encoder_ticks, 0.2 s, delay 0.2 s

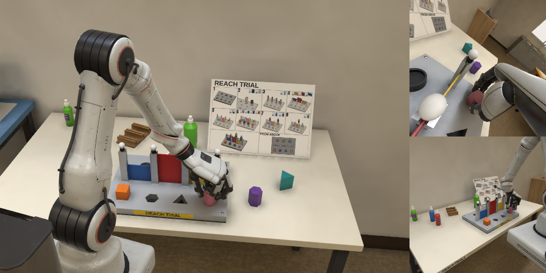R joints 5 18 130 -79 45 118, 514 -162 830, 2 0 -100, 22 -98 1, 32, tips 21 38 176, 34 90 178, 8 93 177, -14 60 79, -31 59 72. Torso joints 505. Base. Camera -462 -430 1736, 80 24 -56, 30 -95 2
2107,2258,3524,1154,2557,3388,32,21,38,176,34,90,178,8,93,177,-14,60,79,-31,59,72,505,0,0,2048

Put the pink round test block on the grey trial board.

2107,2276,3524,1135,2549,3417,17,25,72,165,32,73,172,8,77,171,-14,60,80,-31,59,72,505,0,0,2048
